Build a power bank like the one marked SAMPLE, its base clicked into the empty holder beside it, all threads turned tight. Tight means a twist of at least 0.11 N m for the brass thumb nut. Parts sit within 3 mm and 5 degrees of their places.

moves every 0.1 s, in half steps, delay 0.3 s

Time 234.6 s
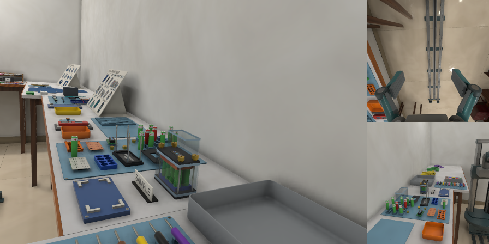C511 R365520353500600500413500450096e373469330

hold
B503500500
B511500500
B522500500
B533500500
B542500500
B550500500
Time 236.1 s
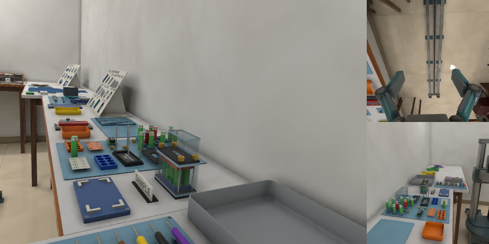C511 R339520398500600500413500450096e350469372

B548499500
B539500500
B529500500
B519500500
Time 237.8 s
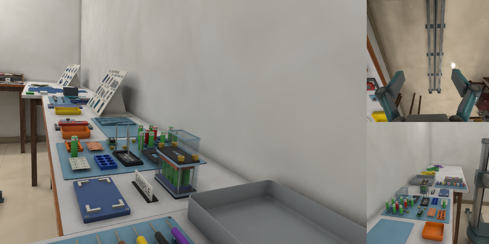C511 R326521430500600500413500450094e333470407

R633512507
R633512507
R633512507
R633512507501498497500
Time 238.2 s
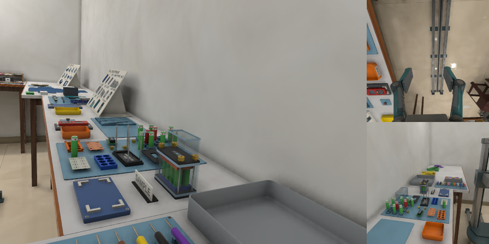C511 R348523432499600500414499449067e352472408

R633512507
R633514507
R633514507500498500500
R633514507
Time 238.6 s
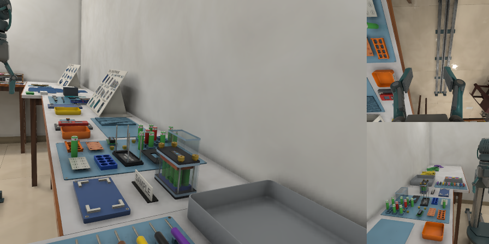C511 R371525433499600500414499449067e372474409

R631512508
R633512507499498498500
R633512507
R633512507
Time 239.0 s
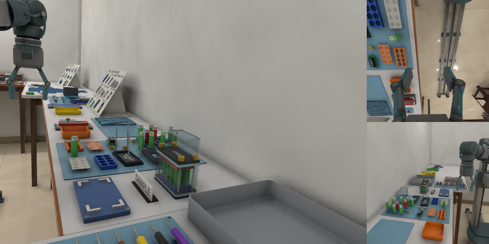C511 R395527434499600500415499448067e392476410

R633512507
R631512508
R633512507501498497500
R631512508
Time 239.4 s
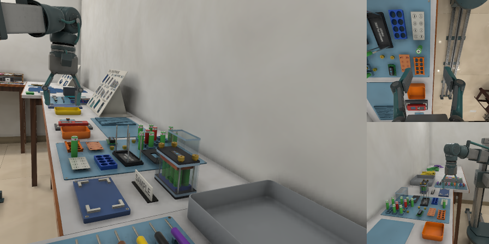C511 R419530436499600500415499447067e412477412

R631512508
R627512508
R610510506
R585508505500498500500
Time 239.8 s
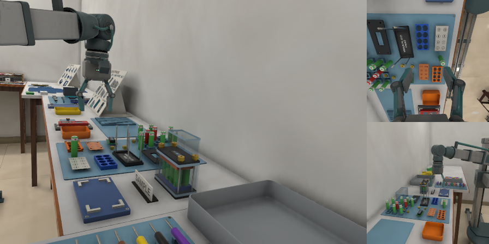C511 R442532437500600500416500446067e432479414

R550504502
R523502502
hold
hold
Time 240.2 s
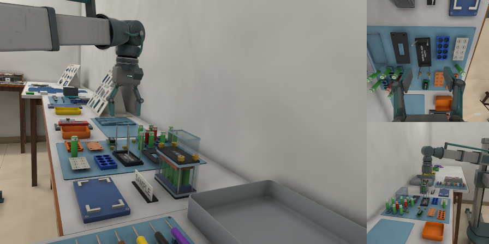C511 R462534438500600500416500446067e450480416

hold
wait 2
R498522501
R497548504500502500500
R496576506
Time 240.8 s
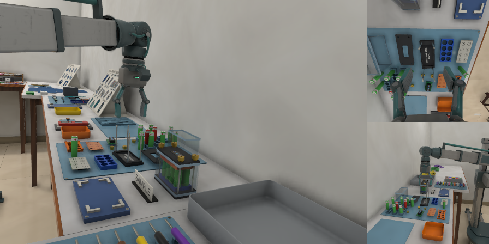C511 R465534438500600500416500446067e453481417

R496590506
R496596506
R497594504
R498580505
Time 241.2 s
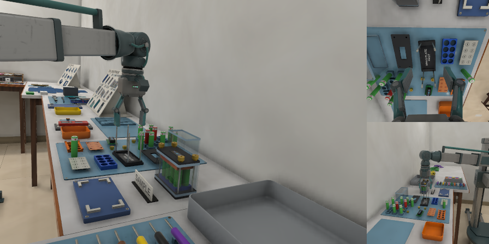C511 R465543439500600500416500446067e453487417

R497560504
R499534503
R500516500
R500504500
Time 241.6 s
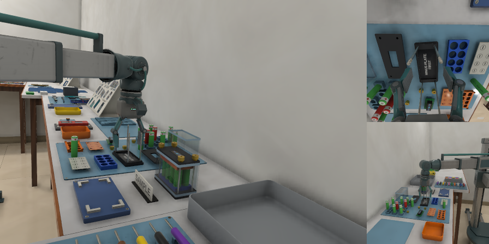C511 R464559440500600500416500446067e452501418

hold
hold
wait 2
R499512503500498500500
R498524505500496500500
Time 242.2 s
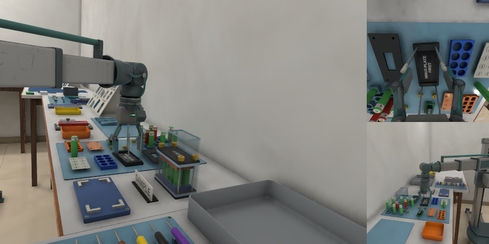C511 R464562440500600500416500446067e452504418

R498530505
R498528505
R499520503
R500514500
R500508500
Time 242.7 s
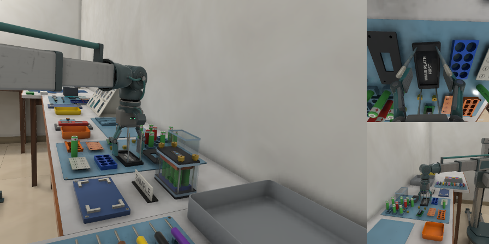C511 R464565441500600500417500445067e452507419

hold
hold
hold
R500500500500500500460
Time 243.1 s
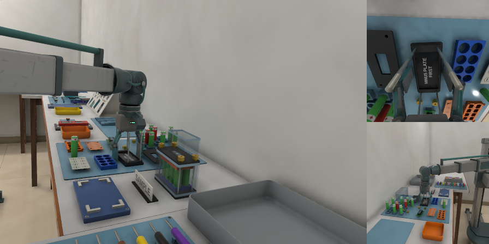C511 R464568441500600500417500445067e452510419

R500500500500500500460
R500500500500500500460
R500500500500500500460
R500500500500500500490
R500500500500500500490
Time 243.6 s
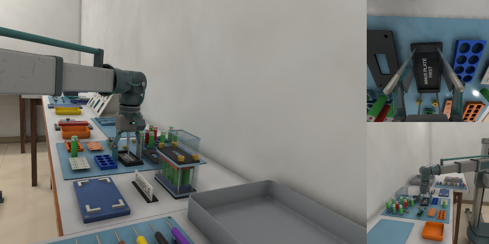C511 R464568441500600500417500445064e452510419

R501494497500500500490
R500470491
R499444480
R498432447
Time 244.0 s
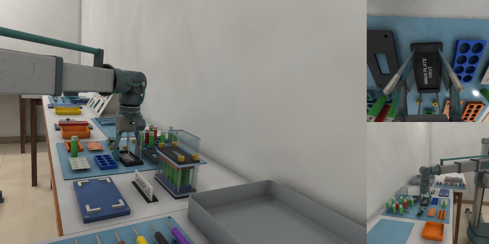C511 R464568441500600500417500445057e452510419

R497440414500502500500
R497462387
R496484375
R496500370500502500500
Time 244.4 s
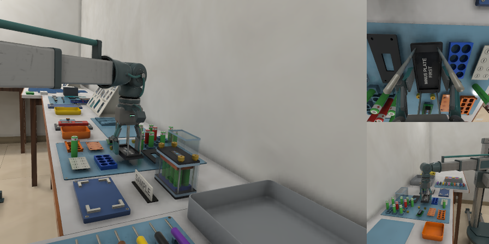C511 R464560438500600500417500445057e451503416

R495506369500504500500
R496508370
R496510370
R497514372497502499500
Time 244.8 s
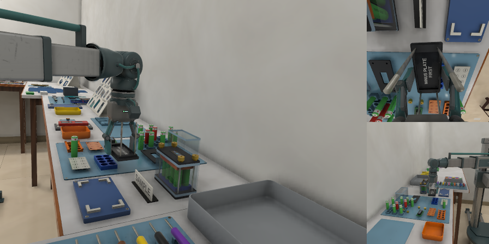C511 R463556417500600501416500446057e449500395

R497518378497504499500
R497526403
R497532435
R498526465
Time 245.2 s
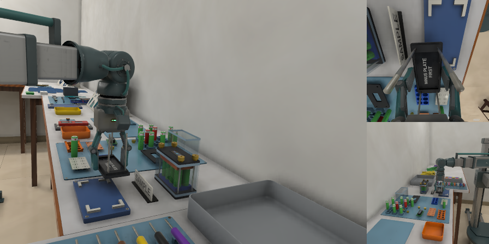C511 R462558393500600501415500447057e447501373

hold
hold
hold
R500500500
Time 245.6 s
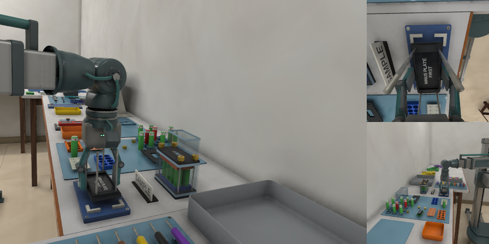C511 R462563380500600500414500448057e445505361

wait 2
R500502500
R500504500
R501506497500502500500
R502506495500506500500
R502508495
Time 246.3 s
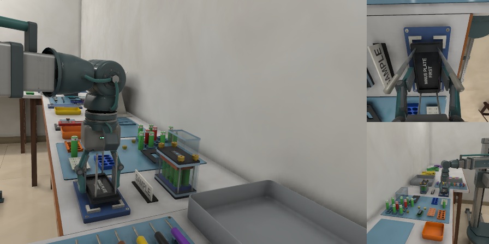C511 R462563379500600500414500448057e445506361

R503508496
R502510499
R500508500
hold
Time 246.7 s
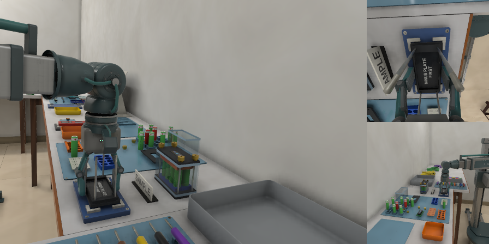C511 R462565379500600500413500451057e445507360

hold
R500502500
R500504500
R500510500
R500518500
R500526500
R500532500
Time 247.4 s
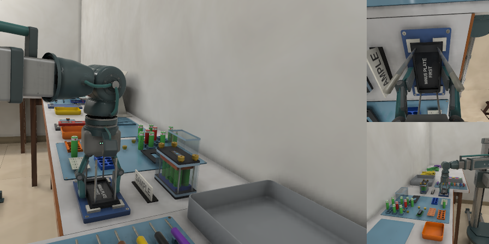C511 R462566378500600500413500451057e446508360

hold
R500528500
R500514500
R500500500
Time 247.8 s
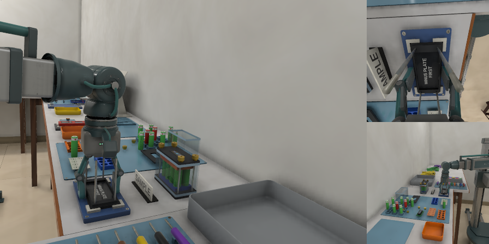C511 R462566378501600500413501451057e446508360

R500496500
hold
hold
hold
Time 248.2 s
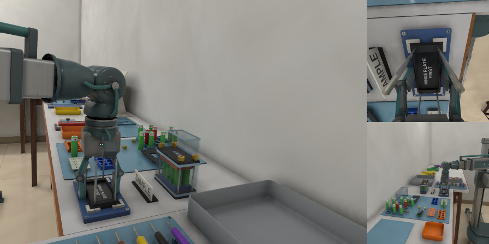C511 R462566378500600500413500451057e445508360

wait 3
R500496500500500500510
R500496500500500500509
hold
hold
R500486500
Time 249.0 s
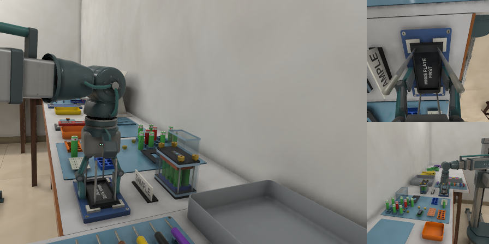C511 R462566378500600500413500451057e445508360

R500456500
R499422503
R495398507
R487388518
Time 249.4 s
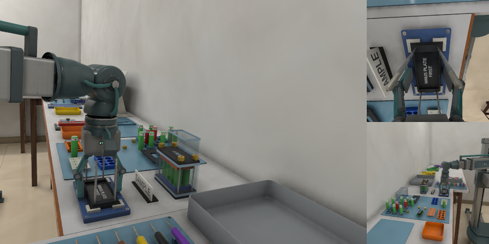C511 R462565378500600500413500451066e445507360

R474392538
R459416561
R443454582
R434492596500502500500
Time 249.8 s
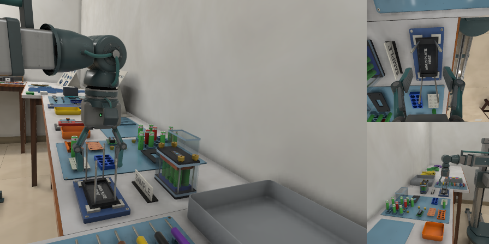C511 R461549380500600500413500451066e445494361

R432520601
R432536601501502502500
R433546598501502502500
R438558591
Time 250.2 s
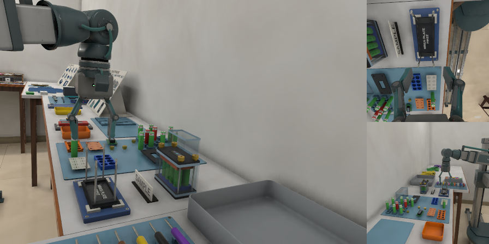C511 R453539392501600500413501451066e438486372

R444572580
R457578562
R472574538
R487556518
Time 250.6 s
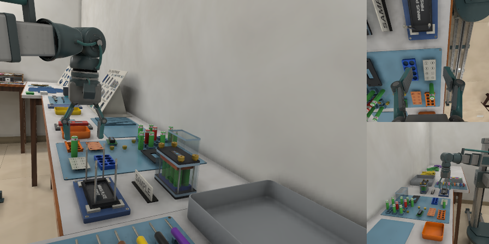C511 R441546410500600500412500452066e429492388

hold
hold
R500502500500502500500
hold
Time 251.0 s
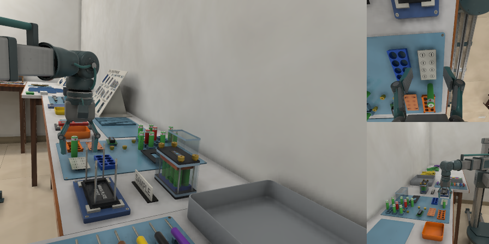C511 R435559418500600500412500452066e425502395

hold
hold
hold
R499512503500496500491
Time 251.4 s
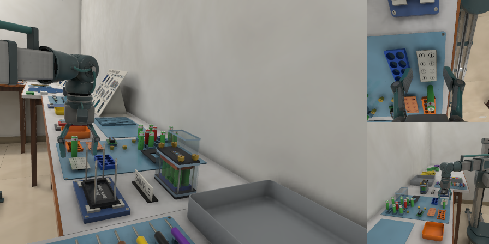C511 R435561418500600500412500453066e425504395

R499524507500494500500
R499530507
R500526504
R498520501
R500514500
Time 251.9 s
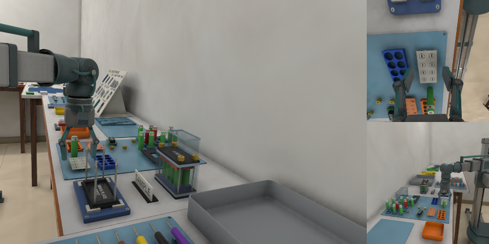C511 R435563419500600500413500451057e425505396

R500508500
hold
hold
hold
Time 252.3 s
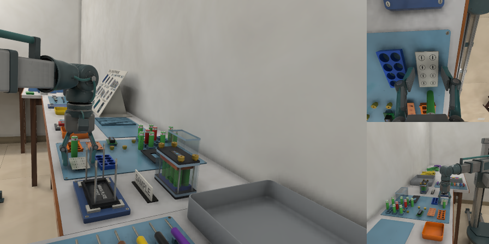C511 R435567419500600500413500451057e425508396

R500500500500500500484
hold
hold
hold
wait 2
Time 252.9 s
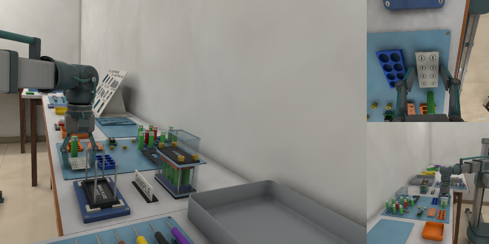C511 R435567419500600500413500451053e425509396

R503484496
R508454489500500500495
R520424472
R534408452
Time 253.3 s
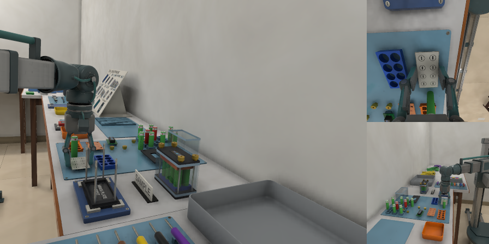C511 R435567419500600500413500451045e425509396

R545404433
R553406422500502500500
R556410416
R560414414
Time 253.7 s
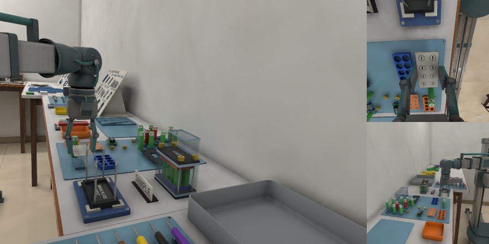C511 R439554414500600500413500451045e427500392

R562416413
R562418413497502499500
R562442413
R562484413
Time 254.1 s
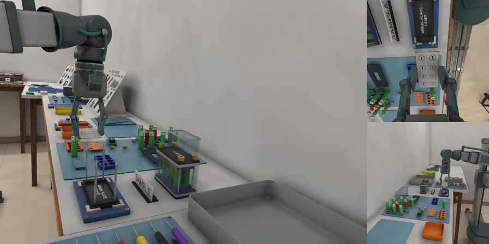C511 R449538399500600501413500451045e435486379

R552538425500502500500
R535584449
R519616475
R507628492
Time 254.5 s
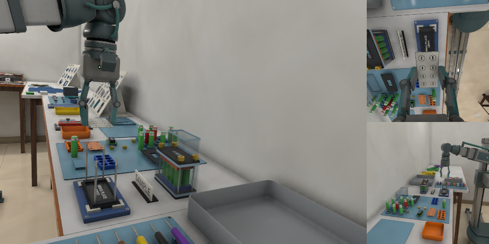C511 R460530384500600500412500452045e443478367

R503620496
R499600498
R500568500
R498536501
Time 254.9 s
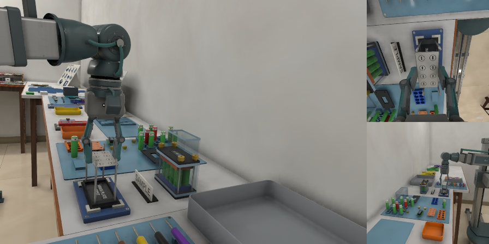C511 R463550379500600500412500453045e447492360

hold
R500502500
hold
hold
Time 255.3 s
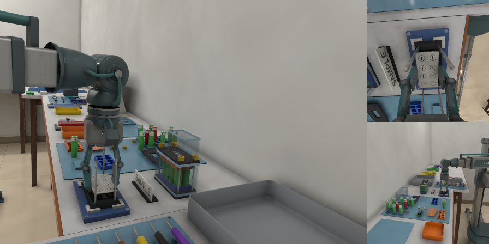C511 R463561379500600500412500453045e446504360

hold
R499502498
R499504498
R496506497500496500500
R494506496500494500500
R495506498
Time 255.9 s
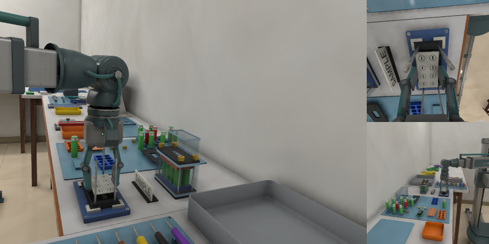C511 R463561379500600500412500453045e446504360

R497506499
R500506500
R500506500
hold
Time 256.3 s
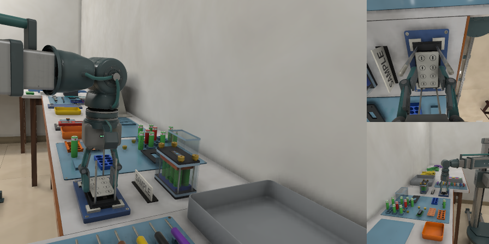C511 R462562378500600500413500451045e446505360

hold
hold
R500500500500500500512
hold
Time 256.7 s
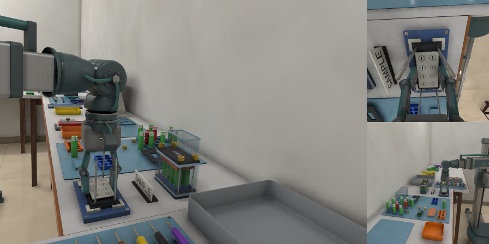C511 R462563378500600500413500450045e446506360

hold
hold
hold
hold
R500470500
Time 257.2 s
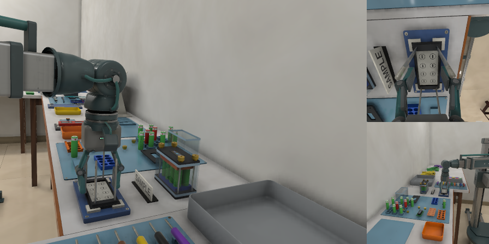C511 R462563378500600500413500450057e446506360

R498438501
R498404505
R496388513
R491388536
R486402561
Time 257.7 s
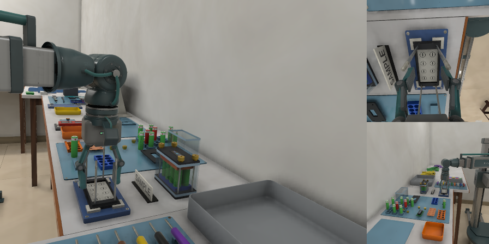C511 R462559378500600500413500450057e446502360

R479440589
R474480609
R473516621
R471534622
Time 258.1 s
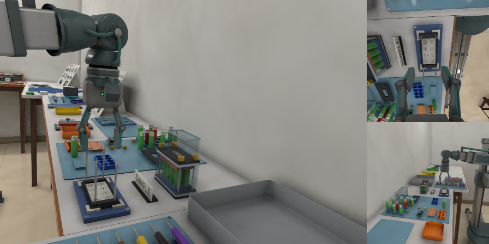C511 R461540383500600500413500450057e445487364

R472546619
R473554612
R477570601
R480580586
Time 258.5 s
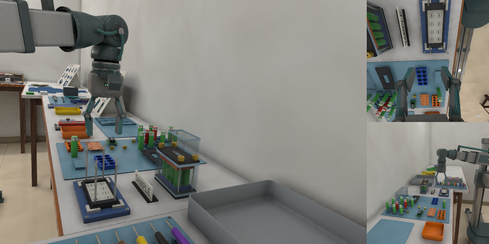C511 R456539403500600500413500450057e443486383

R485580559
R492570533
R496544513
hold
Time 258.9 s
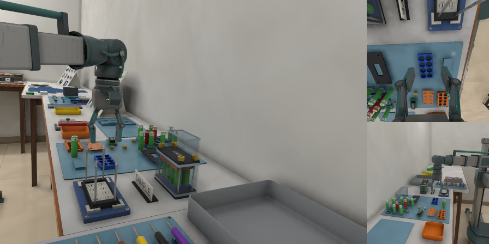C511 R452551422500600500413500450057e440495400

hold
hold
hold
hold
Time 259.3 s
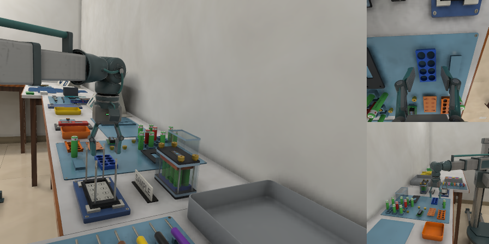C511 R451560426500600500413500451057e439503404

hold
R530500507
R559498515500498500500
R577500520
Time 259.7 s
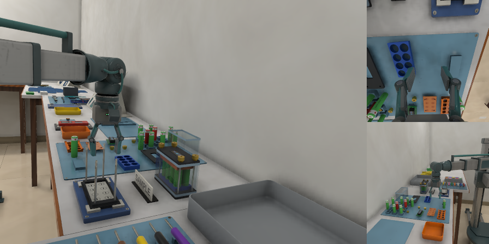C511 R451560426500600500413500450057e439503404

R572502518500498500500
R546502513
hold
hold
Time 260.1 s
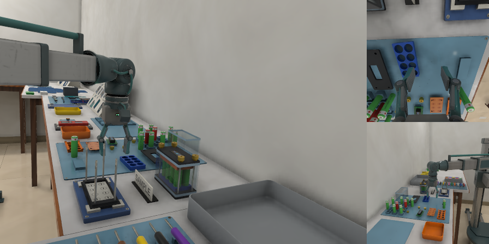C511 R459560428500600500413500450057e446503406

hold
hold
R500500500
hold
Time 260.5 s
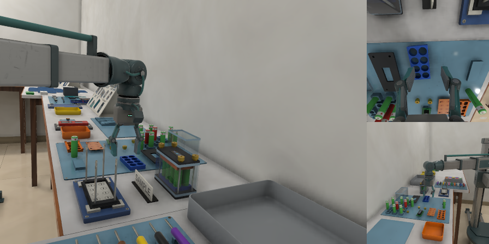C511 R465560430500600500414500449057e452503408

hold
R517500503500498500500
R530500505500496500500
R528500506500496500500
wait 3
